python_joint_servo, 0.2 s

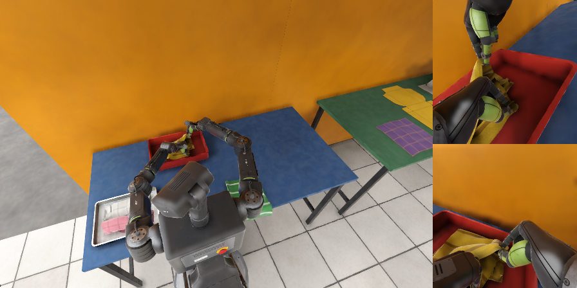R joints 89 23 -95 52 89 -40 42, 724 -114 911, 6 43 -90, 100 -6 3, 0, tips 15 38 124, 17 53 124, 7 45 62, -10 43 56, -22 41 51. L joints 71 4 -72 48 70 -46 15, 646 -72 820, -8 -25 -96, -87 48 -6, 0, tips 17 -36 125, 17 -51 125, 7 -45 63, -10 -43 56, -22 -42 51. Torso joints 353. Base. Camera -273 36 1909, 63 -22 -74, -35 -94 -2
right.servo_j([1.548, 0.403, -1.652, 0.899, 1.551, -0.690, 0.727])
right.gripper.move(0.000)
right.move_thumb(0.015, 0.038, 0.124)
right.move_index(0.017, 0.053, 0.124)
right.move_middle(0.007, 0.045, 0.062)
right.move_ring(-0.010, 0.043, 0.056)
right.move_little(-0.022, 0.041, 0.051)
left.servo_j([1.243, 0.064, -1.263, 0.831, 1.230, -0.811, 0.257])
left.gripper.move(0.000)
left.move_thumb(0.017, -0.036, 0.125)
left.move_index(0.017, -0.051, 0.125)
left.move_middle(0.007, -0.045, 0.063)
left.move_ring(-0.010, -0.043, 0.056)
left.move_little(-0.022, -0.042, 0.051)
torso.move(0.353)
base.move(0.000, 0.000, 0.000)

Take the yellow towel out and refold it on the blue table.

right.servo_j([1.549, 0.404, -1.653, 0.902, 1.549, -0.690, 0.730])
right.move_thumb(0.016, 0.048, 0.121)
right.move_index(0.018, 0.045, 0.121)
right.move_middle(0.007, 0.045, 0.063)
right.move_ring(-0.011, 0.043, 0.056)
right.move_little(-0.021, 0.041, 0.052)
left.servo_j([1.247, 0.070, -1.263, 0.845, 1.224, -0.821, 0.268])
left.move_thumb(0.019, -0.066, 0.111)
left.move_index(0.023, -0.022, 0.111)
left.move_little(-0.021, -0.042, 0.051)
